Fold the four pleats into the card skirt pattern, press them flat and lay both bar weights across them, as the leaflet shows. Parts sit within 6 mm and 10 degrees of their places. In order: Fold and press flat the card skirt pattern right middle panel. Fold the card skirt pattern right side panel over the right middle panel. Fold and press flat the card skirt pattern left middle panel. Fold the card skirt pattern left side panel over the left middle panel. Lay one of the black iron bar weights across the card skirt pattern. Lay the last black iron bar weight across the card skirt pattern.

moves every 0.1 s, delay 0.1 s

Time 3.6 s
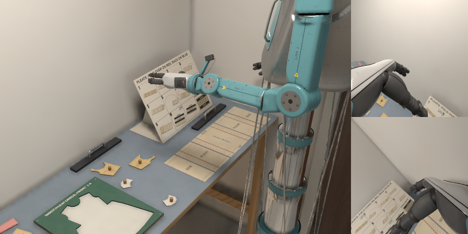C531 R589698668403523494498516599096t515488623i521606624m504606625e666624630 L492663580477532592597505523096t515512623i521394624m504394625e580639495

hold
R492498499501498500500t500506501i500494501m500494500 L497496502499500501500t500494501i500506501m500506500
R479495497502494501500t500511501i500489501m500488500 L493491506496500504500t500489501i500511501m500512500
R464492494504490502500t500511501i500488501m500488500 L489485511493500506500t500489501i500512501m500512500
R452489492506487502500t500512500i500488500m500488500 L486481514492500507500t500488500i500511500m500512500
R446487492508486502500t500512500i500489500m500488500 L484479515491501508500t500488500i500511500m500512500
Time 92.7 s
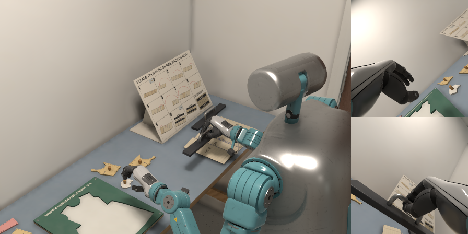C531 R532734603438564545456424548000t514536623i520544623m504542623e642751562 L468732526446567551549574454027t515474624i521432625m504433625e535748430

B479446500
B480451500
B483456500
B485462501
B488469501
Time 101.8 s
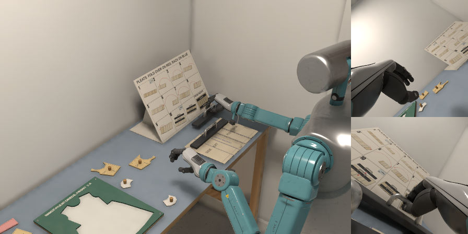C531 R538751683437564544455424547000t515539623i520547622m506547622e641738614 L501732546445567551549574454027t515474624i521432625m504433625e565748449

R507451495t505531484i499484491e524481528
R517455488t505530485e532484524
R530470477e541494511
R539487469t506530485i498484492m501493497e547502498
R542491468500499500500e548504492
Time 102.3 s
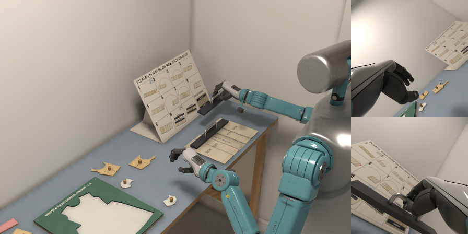C531 R549735675437565543455424548000t514540623i521547623m504546622e659734621 L501732546446567551549574454027t515474624i521432625m504433625e565748449

R542494467e547504488
R541497464t506531484i498483490m501493496e545503484
R534496460i498483491e537504480
R524496454e526508476
R511497450500501500500e511514474
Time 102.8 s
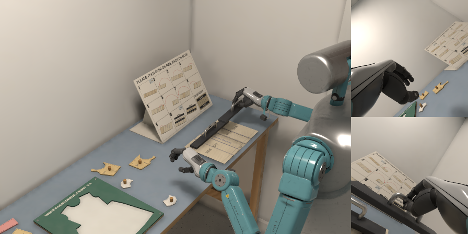C531 R568734655437565543455424547000t514540623i521547623m503545622e680737612 L501732546445567551549575454027t515474624i521432625m504433625e565748449

R499497448500502500500i498482490e496519473
R490497448501502500500e484522471
R485499448501502500500e478523468
R486508457e482519467
R491522472e493513470
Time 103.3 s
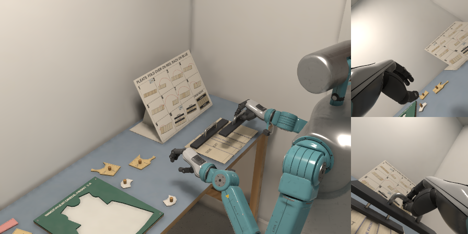C531 R563736629438564545456424548000t514540623i521547623m503545622e673748595 L501732546445567551549574454027t515474624i521432625m504433625e565748449

R496530486e502507476
R499527495e504504484
R501516498e503501491
R501507499e502500497
Re500499501
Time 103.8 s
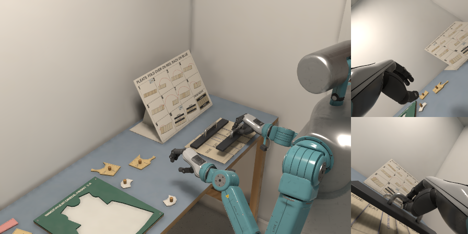C531 R562748626438564545456424548000t514540623i521547623m503545622e675750587 L501732546445567551549574454027t515474624i521432625m504433625e565748449

hold
Rt507531485i498481490
hold
hold
R501496499
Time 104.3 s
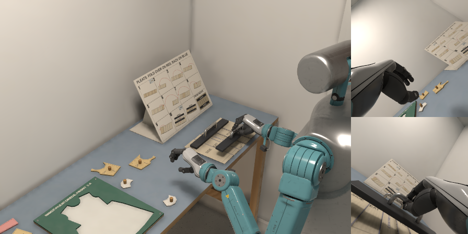C531 R562748626438564545456424548000t514539623i520547624m503545622e674750587 L501732546445567551549574454027t515474624i521432625m504433625e565748449

hold
Rt508533484i498480489
hold
hold
R501505497500499499500
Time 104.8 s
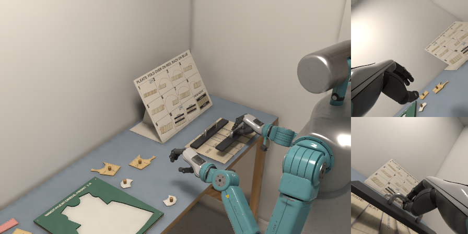C531 R562748626438564545456424548000t514539624i521547624m503545622e674750587 L501732546445567551549574454027t515474624i521432625m504433625e565748449

R500511495501498499500
R500515495
R501513498500499500500
R501512499i498479488m502493497
R500513500t506525489i498484491m502495497
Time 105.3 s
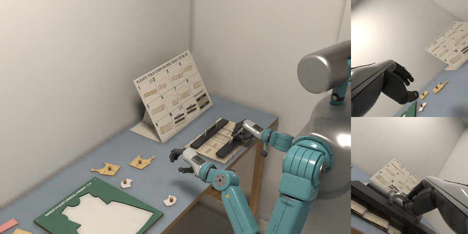C531 R562755625438564544455424547000t514539624i521547624m503545622e676750583 L501732546445567551549574454027t515474624i521432625m504433625e565748449

R500509499t502509497i499494497m501498499
Rt500499500i501500500m500501500e502499502
Rt500498500i500501500m498501500
Rt500498500i500501500m499502500
Rt500498500i500501500m499503500
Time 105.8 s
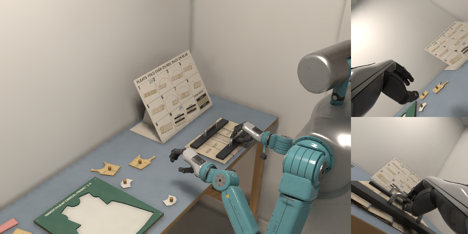C531 R562757625437564544455424547000t514537624i521550625m503547623e675750583 L501732546445567551549574454027t515474624i521432625m504433625e566748449

Rt500495500i500507500m499509501
Rt500489500i500515499m498517501
Ri500517500m500516501
Rt501492501i500510501m501511501
Rt501492501m502505501
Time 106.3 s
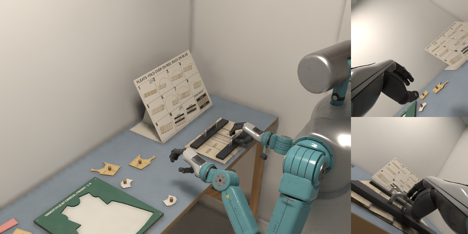C531 R562757625438564544455424547020t515531623i521567625m502565624e676750583 L501732546445567551549574454027t515474624i521432625m504433625e566748449

Rt501492502
R500501500t500491501
R501500499t500491502
R503498497t500490502
R508492494
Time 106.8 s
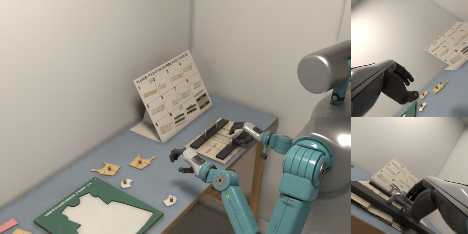C531 R563756624438564544455424547025t515527624i521567625m504567625e676750583 L501732546445567551549574454027t515474624i521432625m504433625e566748449

R514486491t500492501
R518478490t500497500
R519471491t500504499
R517461499t500506499e513491519
R513454507e506490531
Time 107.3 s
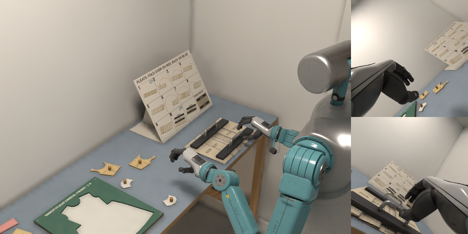C531 R571743621438565544455424547028t515524624i521567625m504567625e684747586 L501732546445567551549575454027t515474624i521432625m504433625e565748449

R502459514t500503500e493493534
R492470516e483496529
R491483512
hold
hold
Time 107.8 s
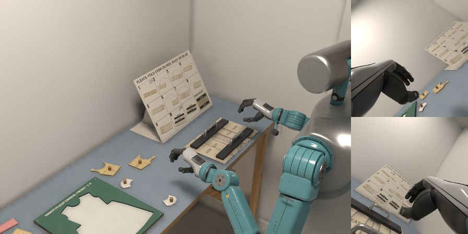C531 R570730626438565544454424547025t516527624i521567625m504567625e679745598 L501732546445567551549575454027t515474624i521432625m504433625e565748449

hold
hold
hold
R500501500
hold
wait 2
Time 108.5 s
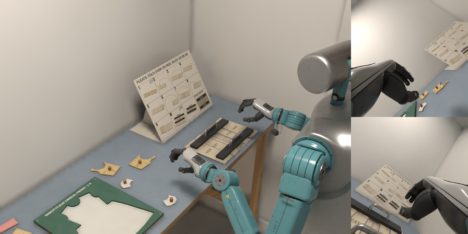C531 R570730626438565544454424547025t516527624i521567625m504567625e680745598 L501732546445567551549574454027t515474624i521432625m504433625e565748449

hold
hold
hold
hold
hold
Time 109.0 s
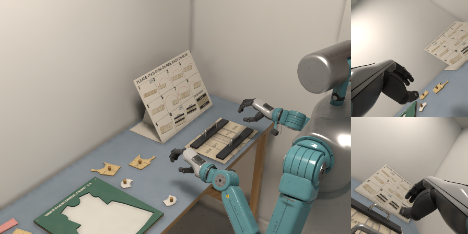C531 R570730626438565544455424547025t516527624i521567625m504567625e680745598 L501732546445567551549574454027t515474624i521432625m504433625e565748449

hold
hold
hold
hold
hold
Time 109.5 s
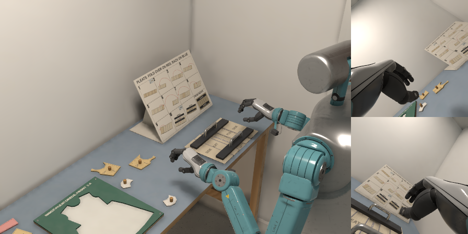C531 R570730626438565544455424547025t516527624i521567625m504567625e680745598 L501732546445567551549574454027t515474624i521432625m504433625e565748449

done
